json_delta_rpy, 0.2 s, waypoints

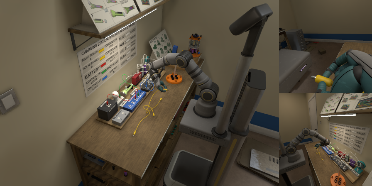R 343 -5 183, -79 -5 -61, -5 100 -1, 2, tips 15 28 90, 15 46 92, 5 38 53. Base. Camera 10 1081 1002, 36 -72 -60, -89 -45 0

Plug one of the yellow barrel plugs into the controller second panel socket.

{"arm": {"position": {"x": -0.2, "y": 22.6, "z": 31.0}, "rotation": {"roll": 0.2, "pitch": -0.4, "yaw": -10.5}, "grip": 0.00, "thumb": {"thumb_x": 1.8, "thumb_y": 13.3, "thumb_z": -6.5}, "index": {"index_x": 3.0, "index_y": -13.5, "index_z": -9.4}}, "base": {"forward": 0.0, "left": -0.1, "turn_left": 0.0}}
